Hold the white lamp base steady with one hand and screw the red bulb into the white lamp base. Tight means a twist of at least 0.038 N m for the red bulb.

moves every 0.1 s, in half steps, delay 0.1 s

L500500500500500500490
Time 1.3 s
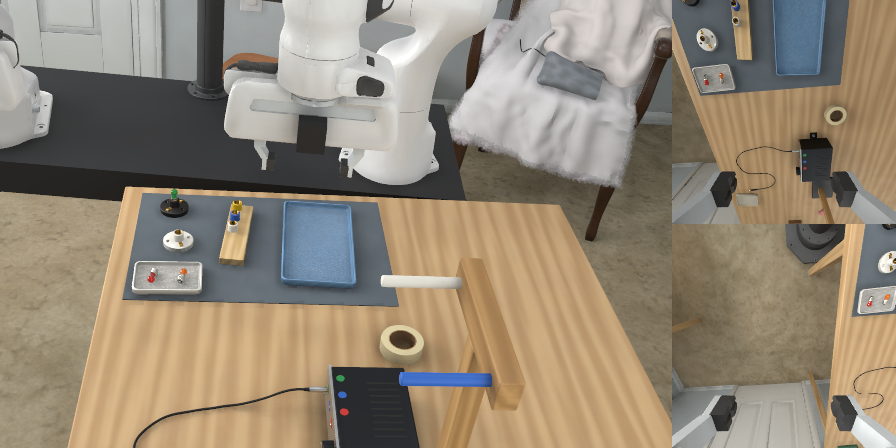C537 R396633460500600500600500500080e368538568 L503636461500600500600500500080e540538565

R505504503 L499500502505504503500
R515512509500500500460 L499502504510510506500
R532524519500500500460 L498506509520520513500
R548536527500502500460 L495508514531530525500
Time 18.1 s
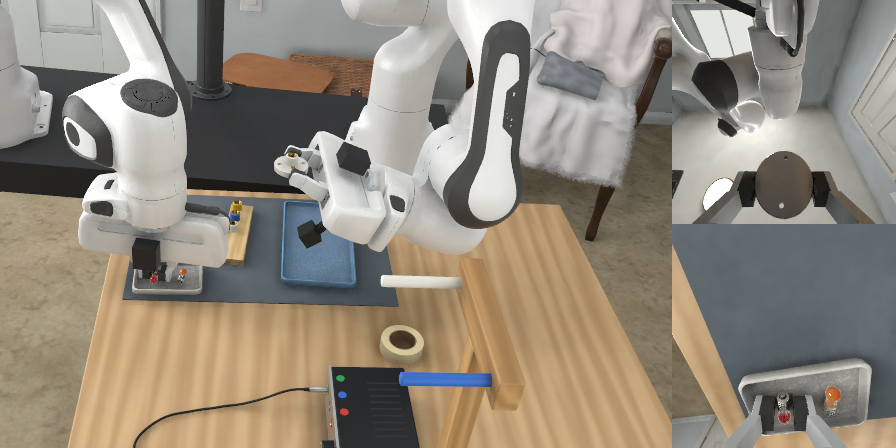C537 R454696476500600501600500492015e395561527 L498645479408462489513499401044e553555527

R498506500500500500495
hold
R498506500500500500495
R500506500500500500497
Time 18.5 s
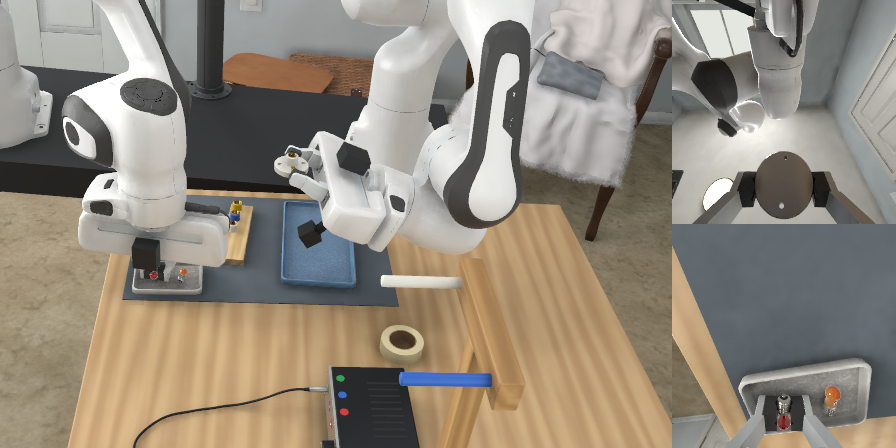C537 R454696476500600501600500492010e395561528 L498645479408462489513499401044e553555527

R500506500
hold
hold
R500506500502500500497
R500506500502500500497
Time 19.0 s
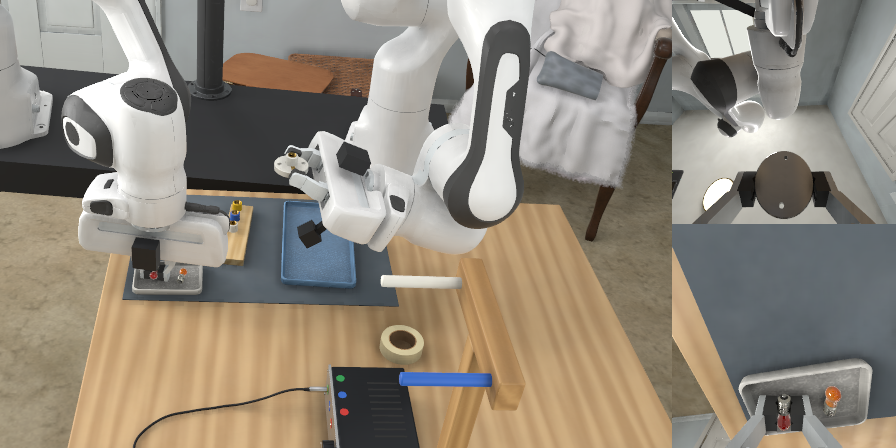C537 R454696476500600501600500492010e395561528 L498645479408462489513499401044e553555527

hold
hold
R500496500
R500486500
R499468496498492500500
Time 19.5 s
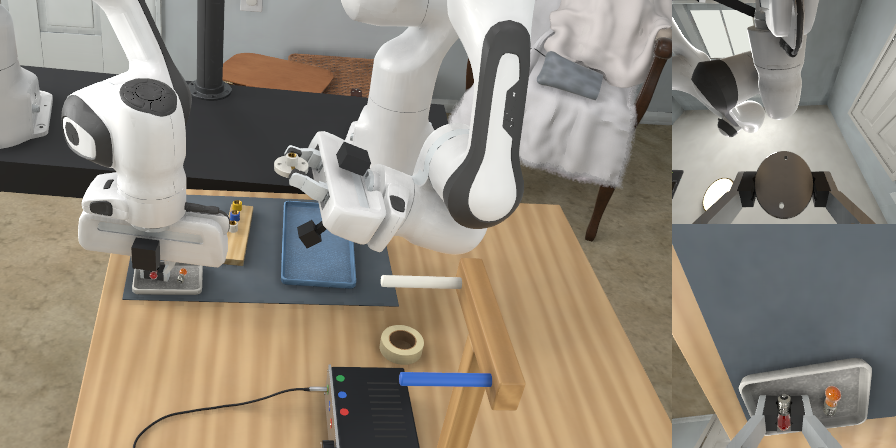C537 R454695476500600502600500492009e394560528 L498645479408462489513499401044e553555527

R497454495494482500500
R496448493489466497500
R498450492486448495500
R495456489482434494500
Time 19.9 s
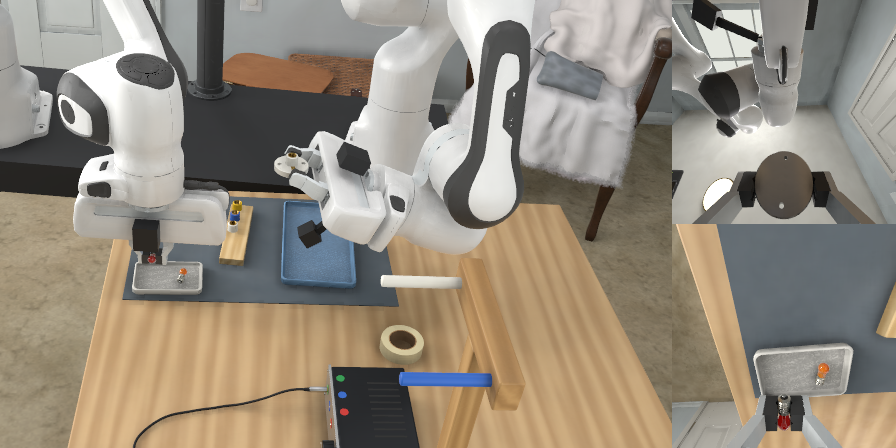C537 R453685474502600495599498512009e390554533 L498645479408462489513499401044e553555527

R495460487479424491500
R495464487480420487500
R497466486481420484500
R495468489485424483500 L491500498
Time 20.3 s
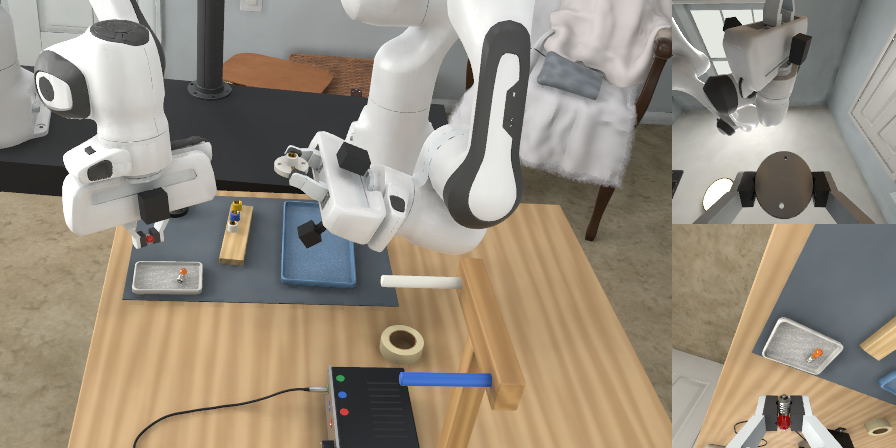C537 R452676472517597485575498567009e381550535 L498645479408462489513499401044e553555527

R495470489489430482500 L483500498
R495472489493432479500e400518458 L470500495
R498470490496430476500 L459500494
R497464488499430471500 L442500492
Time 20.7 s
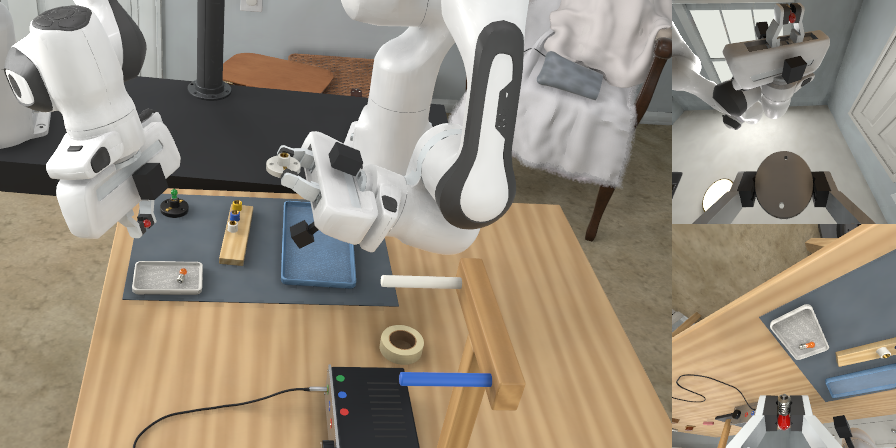C537 R452669470536593492526498597009e361554527 L493645478408462489512499401044e551555526

R497458488502430467500 L430500491
R494452485508432459500 L417500490
R492446484514438449500 L413500489
R490440484522444443500 L415500489
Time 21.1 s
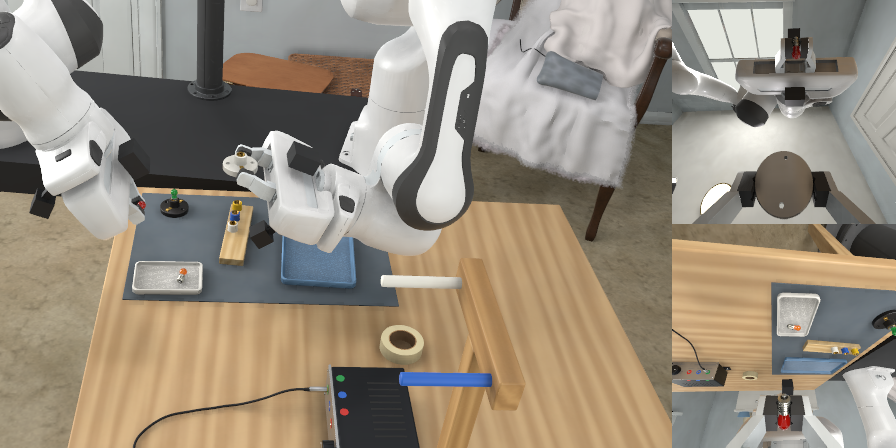C537 R451660468557580519471497596009e330575516 L476645476408462489512499401044e544556524

R490436486532448440500 L415500491
R490436486540452440500 L421500491
R489438488547452442500 L434500492
R492442492545456451500 L453500494
